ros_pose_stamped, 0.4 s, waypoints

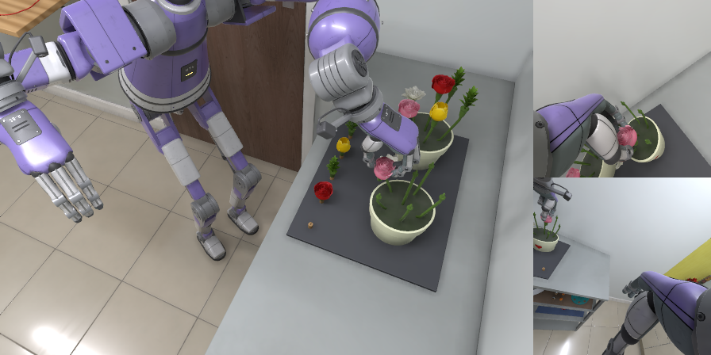R 390 -393 1196, 0 0 -100, 100 0 0, 96, tips 15 -12 123, 21 106 124, 4 106 125, -13 107 122. L 649 52 1090, -7 10 -99, -86 -51 1, 28, tips 15 -25 124, 24 -68 125, 6 -67 125, -10 -43 55. Base. Camera 863 -381 1666, -48 36 -80, 65 76 -5
right_pose: {position: {x: 0.3897, y: -0.3928, z: 1.1962}, orientation: {x: 0.707, y: 0.707, z: 0.000, w: 0.000}}
right_gripper: {position: 0.0960}
right_thumb: {thumb_x: 0.0150, thumb_y: -0.0120, thumb_z: 0.1231}
right_index: {index_x: 0.0211, index_y: 0.1056, index_z: 0.1242}
right_middle: {middle_x: 0.0040, middle_y: 0.1063, middle_z: 0.1253}
right_ring: {ring_x: -0.0125, ring_y: 0.1067, ring_z: 0.1216}
left_pose: {position: {x: 0.6491, y: 0.0524, z: 1.0903}, orientation: {x: -0.866, y: 0.496, z: 0.056, w: 0.028}}
left_gripper: {position: 0.0278}
left_thumb: {thumb_x: 0.0154, thumb_y: -0.0248, thumb_z: 0.1242}
left_index: {index_x: 0.0242, index_y: -0.0679, index_z: 0.1253}
left_middle: {middle_x: 0.0056, middle_y: -0.0673, middle_z: 0.1253}
left_ring: {ring_x: -0.0101, ring_y: -0.0432, ring_z: 0.0553}
base: {forward: 0.0000, left: 0.0000, turn_left: 0.000}

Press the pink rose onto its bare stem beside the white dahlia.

right_pose: {position: {x: 0.3896, y: -0.3925, z: 1.1964}, orientation: {x: 0.707, y: 0.707, z: 0.000, w: 0.000}}
left_pose: {position: {x: 0.6608, y: 0.0470, z: 1.0776}, orientation: {x: -0.865, y: 0.499, z: 0.051, w: 0.030}}
left_gripper: {position: 0.0146}
left_thumb: {thumb_x: 0.0163, thumb_y: -0.0363, thumb_z: 0.1209}
left_index: {index_x: 0.0233, index_y: -0.0612, index_z: 0.1239}
left_middle: {middle_x: 0.0063, middle_y: -0.0628, middle_z: 0.1231}
left_ring: {ring_x: -0.0101, ring_y: -0.0433, ring_z: 0.0553}
base: {forward: -0.0001, left: 0.0001, turn_left: 0.000}
